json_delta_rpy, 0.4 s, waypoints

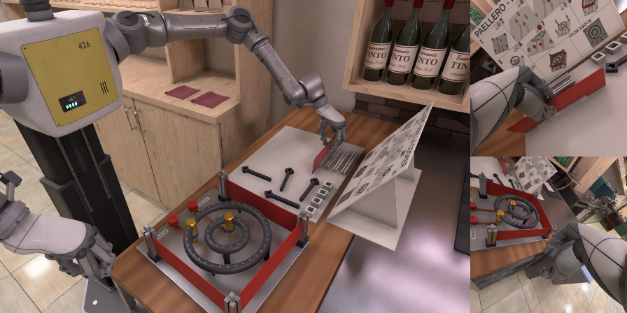R 487 -321 221, 0 0 -100, 85 53 0, 32, tips 15 27 134, 26 76 135, 7 75 135, -11 43 71. L 716 516 73, 0 0 -100, -99 12 0, 13, tips 16 -36 134, 25 -65 136, 7 -65 135, -11 -44 71. Base. Camera 895 -445 676, -43 69 -58, 86 50 -5

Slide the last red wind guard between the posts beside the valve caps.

{"right": {"position": {"x": 0.0, "y": 0.2, "z": 0.1}, "grip": 0.32, "thumb": {"thumb_x": -0.1, "thumb_y": -0.6, "thumb_z": -0.1}, "index": {"index_x": 0.0, "index_y": 0.6, "index_z": 0.3}, "middle": {"middle_x": 0.0, "middle_y": 0.7, "middle_z": 0.3}, "ring": {"ring_x": -0.3, "ring_y": 0.2, "ring_z": 0.1}}, "left": {"position": {"x": 0.0, "y": 0.1, "z": 0.1}, "grip": 0.00, "thumb": {"thumb_x": 1.5, "thumb_y": -7.2, "thumb_z": 0.0}, "index": {"index_x": 0.1, "index_y": 10.1, "index_z": 0.2}, "middle": {"middle_x": 0.0, "middle_y": 8.4, "middle_z": 0.1}, "ring": {"ring_x": 0.0, "ring_y": 0.2, "ring_z": -0.6}}, "base": {"forward": -0.1, "left": -0.1, "turn_left": 0.0}}
